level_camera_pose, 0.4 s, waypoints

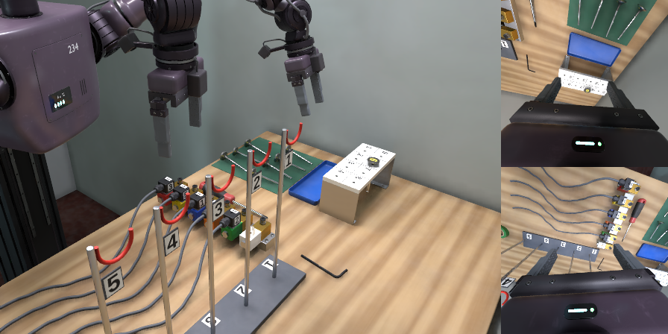R -111 338 670, 0 100 0, 30 0 95, 110. L 158 408 979, 28 94 -17, 44 3 90, 89. Base. Camera 640, 1 51 86, 100 -2 0
R472585417500600500530500595110 L539602495528594483544503590089 B500500500

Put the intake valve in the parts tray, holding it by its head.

R472584418 L569622488556571457560500580060
